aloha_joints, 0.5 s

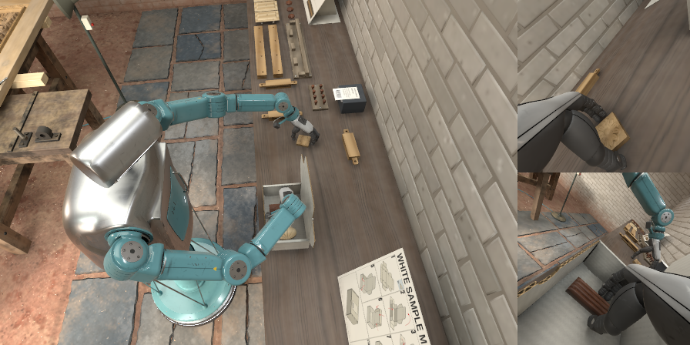R joints 60 4 -60 60 73 -65 -48, 510 51 859, 0 0 -100, 4 100 0, 40, tips 15 20 124, 21 74 126, 4 74 125. L joints 60 38 -50 45 77 -48 -30, 638 378 855, 0 0 -100, -92 38 0, 74, tips 15 -2 125, 21 -91 126, 4 -91 125. Torso joints 336. Base. Camera 419 -565 2058, 0 55 -83, 99 -9 -6
[1.054, 0.656, -0.866, 0.791, 1.345, -0.842, -0.530, 0.77, 0.015, -0.002, 0.125, 0.021, -0.091, 0.126, 0.004, -0.091, 0.125, 1.041, 0.075, -1.046, 1.052, 1.268, -1.128, -0.841, 0.41, 0.015, 0.020, 0.124, 0.021, 0.074, 0.126, 0.004, 0.074, 0.125, 0.336, 0.000, 0.000, 0.000]

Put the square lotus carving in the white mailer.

[1.055, 0.656, -0.866, 0.791, 1.345, -0.843, -0.530, 0.39, 0.015, -0.015, 0.125, 0.021, -0.080, 0.125, 0.004, -0.078, 0.126, 1.041, 0.075, -1.046, 1.051, 1.268, -1.128, -0.841, 0.41, 0.015, 0.020, 0.124, 0.021, 0.075, 0.126, 0.004, 0.074, 0.125, 0.336, 0.000, 0.000, 0.000]
